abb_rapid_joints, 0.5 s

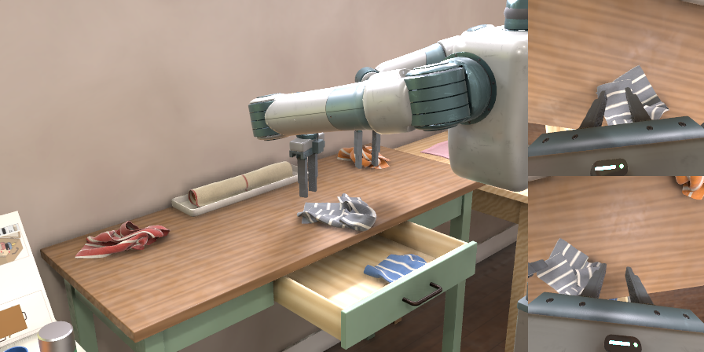R joints 88 38 -104 94 87 -74 76, 641 -222 977, 1 1 -100, -33 -95 -1, 46. L joints 76 10 -91 71 78 -83 80, 673 -1 939, -1 1 -100, 30 -95 -1, 44. Torso joints 839. Base. Camera -589 1182 1622, 73 -59 -34, -64 -77 -4
T_ROB_R: MoveAbsJ [87.5,37.6,-104.1,93.6,86.6,-74.0,75.8], vmax, fine, tool0;
T_ROB_R: g_MoveTo 45.6;
T_ROB_L: MoveAbsJ [76.5,9.6,-91.4,71.0,78.5,-82.6,79.8], vmax, fine, tool0;
T_ROB_L: g_MoveTo 44.1;
Set_torso [838.7];
Set_base [0.0,0.0,0.0];

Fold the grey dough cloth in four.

T_ROB_R: MoveAbsJ [87.2,37.0,-103.6,89.6,87.6,-74.3,73.8], vmax, fine, tool0;
T_ROB_L: MoveAbsJ [75.9,7.5,-91.5,68.2,77.6,-81.8,81.4], vmax, fine, tool0;
